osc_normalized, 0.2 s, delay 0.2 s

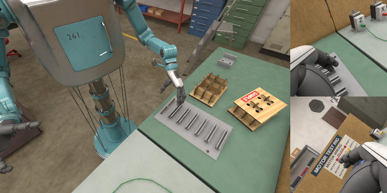R 382 -329 1227, 76 63 16, 65 -76 -4, 96, tips 15 -12 123, 21 106 124, 4 106 125. L 417 224 1045, 6 -39 -92, -100 -8 -2, 96, tips 15 12 123, 21 -106 124, 4 -106 125. Base. Camera 720 -162 1587, -53 40 -74, 62 78 -2

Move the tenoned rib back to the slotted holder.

[0.000, 0.000, 0.000, 0.000, 0.000, 0.000, -1.00, 0.000, 0.000, 0.000, 0.000, 0.000, 0.000, 0.000, 0.000, 0.000, 0.035, 0.102, 0.004, 0.059, -0.017, 0.014, -0.94, 0.000, -0.057, 0.013, 0.000, 0.063, 0.013, 0.000, 0.026, 0.000, 0.000, 0.000, 0.000]
